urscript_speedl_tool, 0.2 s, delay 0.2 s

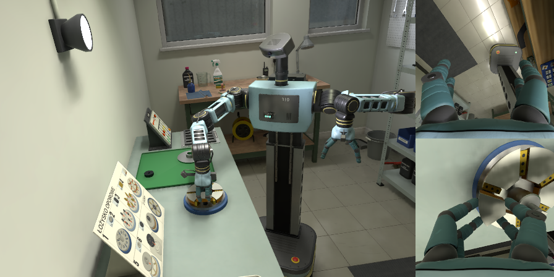R -68 706 1024, -1 100 7, 13 -7 99, 39, tips 19 -16 131, 19 40 132, -19 30 132, -19 -10 129. L 498 576 1058, 0 100 0, -91 0 42, 112, tips 19 66 131, 19 -66 131, -19 -66 131, -19 66 131. Base. Camera 783, -3 40 92, 100 8 0

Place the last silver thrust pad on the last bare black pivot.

speedl(in_tool([-0.004, -0.006, 0.014, 0.00, 0.00, 0.00]), a=5) # right
rq_move(199) # right
set_thumb([0.000, 0.000, 0.000]) # right
set_index([0.000, 0.000, 0.000]) # right
set_middle([0.000, 0.000, 0.000]) # right
set_ring([0.000, 0.000, 0.000]) # right
speedl(in_tool([0.000, 0.000, 0.000, 0.00, 0.00, 0.00]), a=5) # left
rq_move(0) # left
set_thumb([0.000, 0.000, 0.000]) # left
set_index([0.000, 0.000, 0.000]) # left
set_middle([0.000, 0.000, 0.000]) # left
set_ring([0.000, 0.000, 0.000]) # left
set_base([0.000, 0.000, 0.00])
